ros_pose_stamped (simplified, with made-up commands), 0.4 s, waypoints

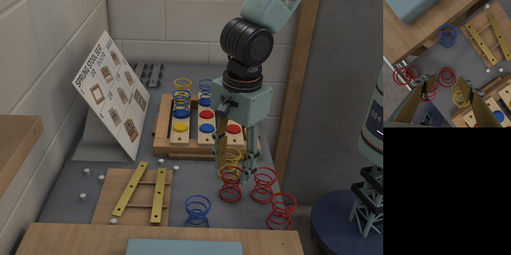R 805 225 951, 0 0 -100, 47 -88 0, 75. Base. Camera 1137 931 1575, -24 -80 -55, -96 28 2
pose: {position: {x: 0.8054, y: 0.2253, z: 0.9513}, orientation: {x: -0.971, y: -0.240, z: 0.000, w: 0.001}}
gripper: {position: 0.0748}
base: {forward: 0.0000, left: 0.0000, turn_left: 0.000}

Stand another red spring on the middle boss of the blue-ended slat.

pose: {position: {x: 0.8054, y: 0.2252, z: 0.9449}, orientation: {x: -0.971, y: -0.240, z: 0.000, w: 0.001}}
gripper: {position: 0.0558}
base: {forward: 0.0001, left: 0.0000, turn_left: 0.000}
